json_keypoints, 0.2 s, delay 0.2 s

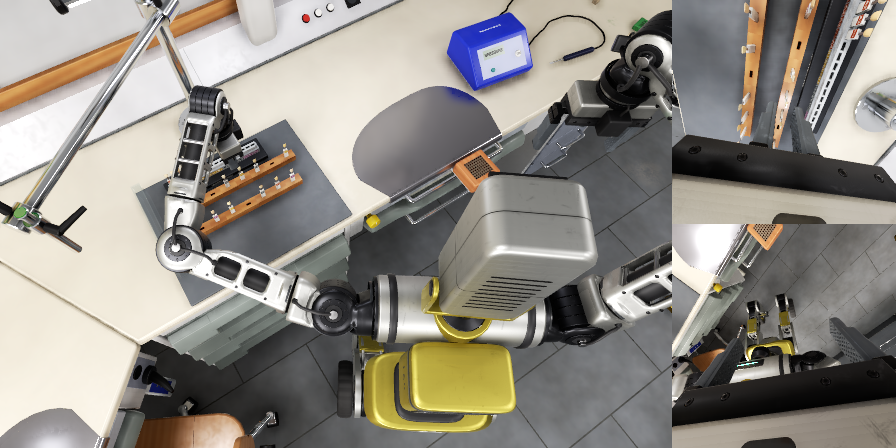R 295 -172 427, 0 0 -100, 0 -100 0, 110. L 416 484 144, 0 1 -100, 83 56 1, 20. Base. Camera -135 212 1033, 40 1 -92, 3 -100 0
{"right": {"points": [295.1, -171.9, 546.8, 295.0, -106.9, 426.8, 295.0, -236.9, 426.8]}, "left": {"points": [415.3, 483.2, 263.7, 432.3, 495.4, 143.9, 399.2, 473.2, 143.5]}, "base": [0.0, 0.0, 0.000]}

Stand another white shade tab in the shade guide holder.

{"right": {"points": [295.0, -171.9, 546.7, 295.0, -106.9, 426.7, 295.0, -236.9, 426.7]}, "left": {"points": [409.7, 390.5, 248.3, 426.2, 401.6, 128.3, 393.2, 379.4, 128.3]}}
